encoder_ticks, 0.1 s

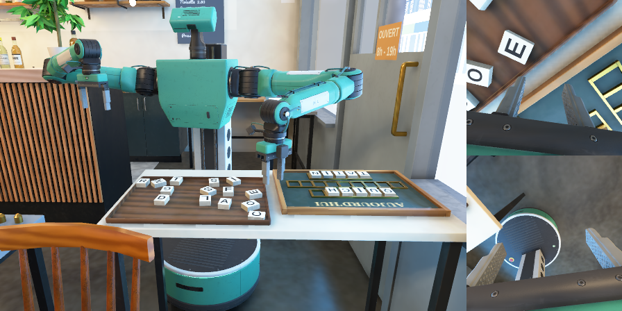R joints 109 70 -85 133 -69 102 -104, 387 -299 255, 0 0 -100, -18 -98 0, 110. L joints 99 73 -108 113 88 -80 -87, 502 411 67, 1 0 -100, -80 60 -1, 51. Torso joints 565. Base. Camera 1423 529 429, -92 -25 -30, -26 97 -1
3291,2845,1084,3558,1262,3211,863,110,3170,2881,825,3335,3049,1137,1055,51,565,0,0,2048

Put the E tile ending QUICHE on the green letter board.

3292,2844,1085,3558,1264,3212,864,110,3171,2825,811,3338,3055,1158,986,51,564,0,0,2048
